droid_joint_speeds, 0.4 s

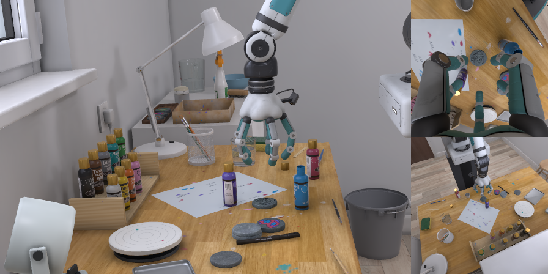R joints -4 19 132 0 29 -74, 443 26 876, 0 0 -100, 21 98 0, 77, tips 0 -47 147, 44 -14 147, 27 37 147, -27 37 147, -44 -14 147. Torso joints 672. Camera 376 1409 1268, 14 -96 -24, -99 -13 -6

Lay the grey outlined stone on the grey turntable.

[0.00, 0.00, 0.00, 0.00, 0.00, 0.00, 0.51, 0.000, 0.000, 0.000, 0.000, 0.000, 0.000, 0.000, 0.000, 0.000, 0.000, 0.000, 0.000, 0.000, 0.000, 0.000, -0.092]
